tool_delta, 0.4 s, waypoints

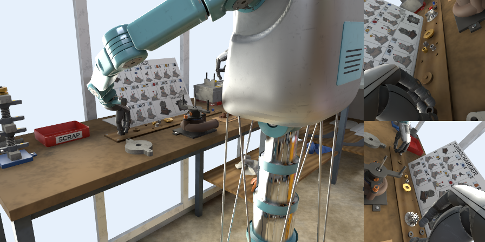R 191 204 1321, 0 100 0, -100 0 3, 11, tips 15 29 124, 15 65 125, 6 44 75. L -229 374 1080, -1 100 0, -29 0 -96, 9, tips 15 -34 125, 24 -58 126, 7 -58 125. Base. Camera 406, 0 30 95, 100 0 0

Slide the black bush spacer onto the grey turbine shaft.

R500500500500500500501t500501500i500499500m500500499 L549467455500501492491t500495498i500504499m500503499 B500500500
